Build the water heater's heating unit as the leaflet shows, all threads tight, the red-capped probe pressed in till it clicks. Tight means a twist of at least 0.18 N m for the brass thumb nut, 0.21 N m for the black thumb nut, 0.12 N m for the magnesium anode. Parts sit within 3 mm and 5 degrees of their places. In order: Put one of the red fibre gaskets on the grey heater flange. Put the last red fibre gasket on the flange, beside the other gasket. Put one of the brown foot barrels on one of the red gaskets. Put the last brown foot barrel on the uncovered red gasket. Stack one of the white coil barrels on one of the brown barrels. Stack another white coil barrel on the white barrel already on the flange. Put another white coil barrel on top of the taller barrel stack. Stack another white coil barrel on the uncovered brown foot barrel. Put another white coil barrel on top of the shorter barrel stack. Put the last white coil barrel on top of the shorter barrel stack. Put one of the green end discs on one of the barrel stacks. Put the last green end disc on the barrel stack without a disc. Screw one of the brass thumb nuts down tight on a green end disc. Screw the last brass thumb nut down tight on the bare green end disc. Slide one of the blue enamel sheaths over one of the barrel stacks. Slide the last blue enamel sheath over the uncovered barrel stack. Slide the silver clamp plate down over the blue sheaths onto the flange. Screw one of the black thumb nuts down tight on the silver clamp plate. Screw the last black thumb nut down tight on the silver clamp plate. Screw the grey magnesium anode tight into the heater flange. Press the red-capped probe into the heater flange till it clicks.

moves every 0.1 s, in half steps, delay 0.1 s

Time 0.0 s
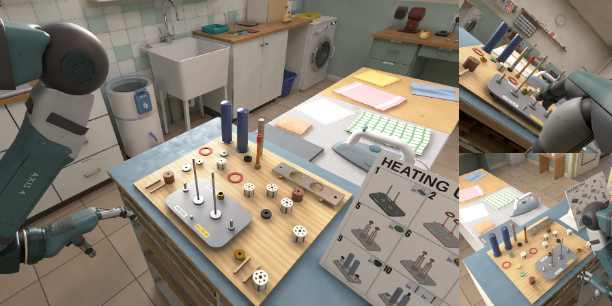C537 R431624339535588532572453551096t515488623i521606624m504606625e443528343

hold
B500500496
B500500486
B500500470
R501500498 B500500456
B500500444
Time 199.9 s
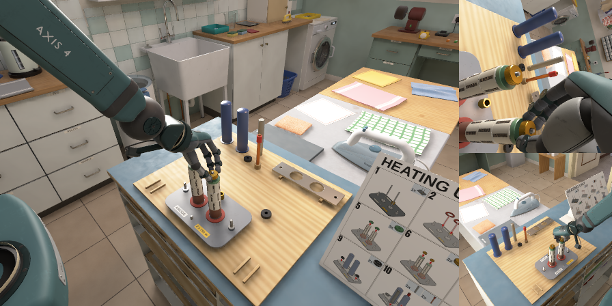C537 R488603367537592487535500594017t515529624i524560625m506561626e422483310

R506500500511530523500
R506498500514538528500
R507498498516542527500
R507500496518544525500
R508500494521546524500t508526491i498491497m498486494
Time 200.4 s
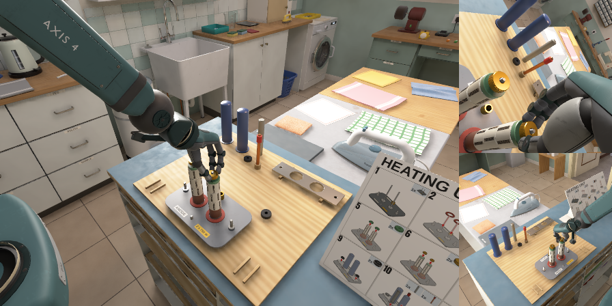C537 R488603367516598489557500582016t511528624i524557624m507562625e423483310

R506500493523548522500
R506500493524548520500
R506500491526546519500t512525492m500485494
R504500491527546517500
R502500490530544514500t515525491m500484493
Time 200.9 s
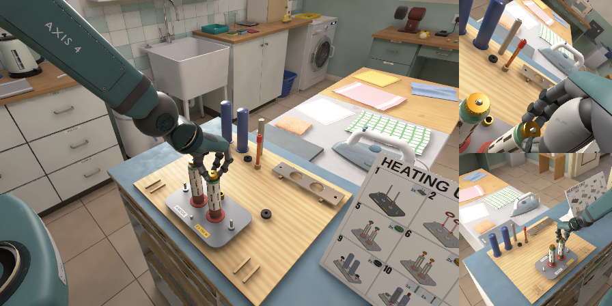C537 R488603367495600509586500552015t507530623i524557625m506562626e424483309

R502502490530542512500i497490496m499485494
R500504490531540510500t517525492m498484493
R500504492529536509500
R500506494519522507500t519525491i498488495m499485493
hold
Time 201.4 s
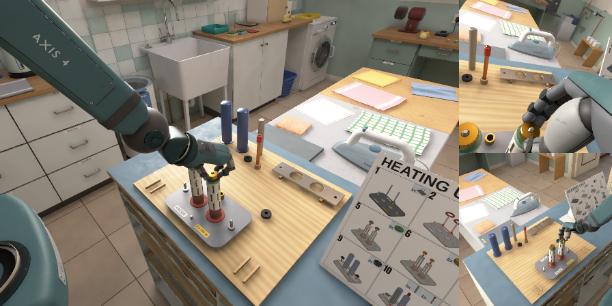C537 R489602367494593537598499518015t506530623i524559625m506562626e423483308

Rt521525491m499485494
hold
Rt515519495i497491497m499488496
Rt505507499i499497499m500496499
Rt500499500i500501500m500501500
Rt500497500i500503500m500503500
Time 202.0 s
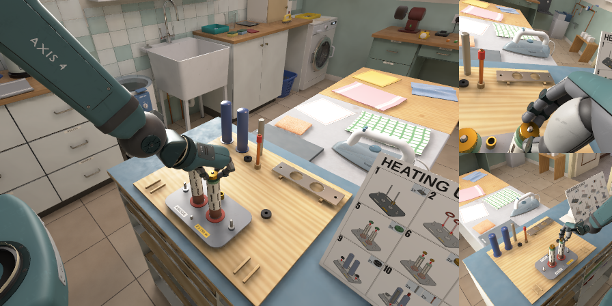C537 R489602366495591541599499515016t507530623i524559625m507562626e423483308

Rt501495500i500505500m500505500
Rt506491501i500512500m500509500
Rt507494501i499511500m499510501
R500502500500500500500t507498501i499506500m499506500
Rm499500500
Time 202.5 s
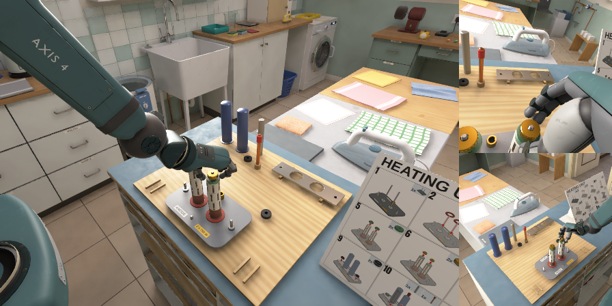C537 R489603366494591540599500514034t510522624i525570625m507571625e424483308

Rm500498500
Rt501501500
hold
hold
R502472507498498500500t501491500i500509500m500509500
R505444520498494500500
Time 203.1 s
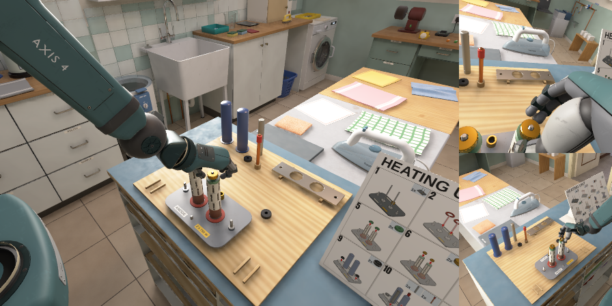C537 R489603366494591540599500514034t515523625i524571625m506572625e424483308

R510442550492484498500
R517456579488474497500
R525470599486470497500
R525474605486470497500t500499500
R523480605487470495500
